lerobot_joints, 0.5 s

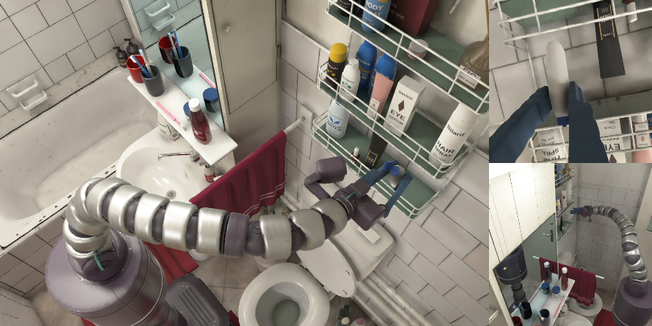R joints 7 12 30 10 29 17 -80, 719 -444 332, 97 0 -25, 1 100 3, 29. Torso joints 480. Camera 155 -651 1269, 28 43 -86, 76 -64 -7
{"j1.pos": 6.7, "j2.pos": 12.2, "j3.pos": 29.9, "j4.pos": 9.6, "j5.pos": 29.2, "j6.pos": 16.7, "j7.pos": -79.7, "grip.pos": 25, "t1.pos": 480.0}

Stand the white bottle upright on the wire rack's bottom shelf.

{"j1.pos": 13.1, "j2.pos": 17.1, "j3.pos": 21.0, "j4.pos": 6.1, "j5.pos": 27.7, "j6.pos": 19.5, "j7.pos": -61.8, "grip.pos": 0, "t1.pos": 480.3}
